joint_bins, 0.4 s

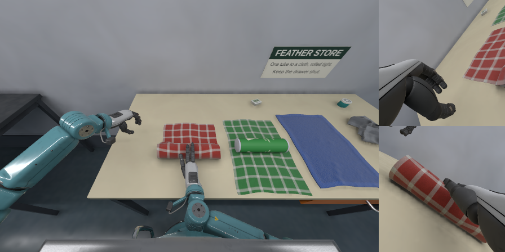R joints 9 13 -68 103 -62 -69 87, 385 7 803, 56 10 -82, 83 -7 56, 31, tips 55 104 74, 27 145 95, 4 155 100. L joints 27 51 -25 113 46 -52 12, 524 254 927, 24 -11 -97, -87 41 -26, 34, tips 15 -22 124, 21 -72 125, 4 -71 125. Torso joints 319. Base. Head 0 49. Camera 142 0 1372, 66 0 -75, 0 -100 0

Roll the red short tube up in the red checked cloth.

128 128 128 128 128 128 128 40 128 128 128 128 127 128 127 126 129 128 128 128 128 128 128 128 91 128 128 128 128 128 128 128 128 128 128 128 128 128 128 128
